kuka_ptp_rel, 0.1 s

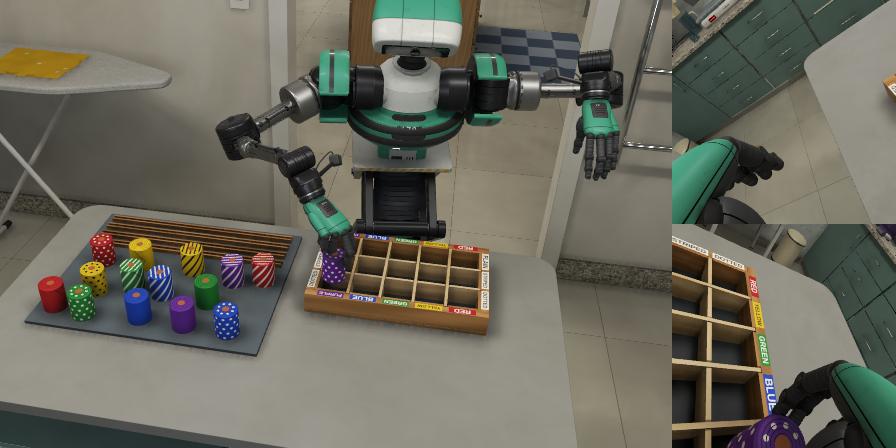R joints 78 53 -56 94 84 -70 -11, 592 -194 129, 0 0 -100, 70 72 0, 45, tips 15 15 124, 24 75 125, 6 76 125, -10 42 56, -22 42 51. L joints 110 90 -64 119 89 -88 29, 443 363 293, 0 0 -100, -100 0 0, 96, tips 15 12 123, 21 -106 124, 4 -106 125, -13 -107 122, -28 -104 102. Torso joints 188. Base. Camera 1873 -212 1057, -83 1 -55, 0 100 2

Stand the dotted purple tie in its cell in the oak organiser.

R: PTP_REL {A1 -1.04, A2 0.03, A3 -0.27, A4 0.22, A5 -0.57, A6 1.07, A7 -0.05}
R: GRIP(30.9)
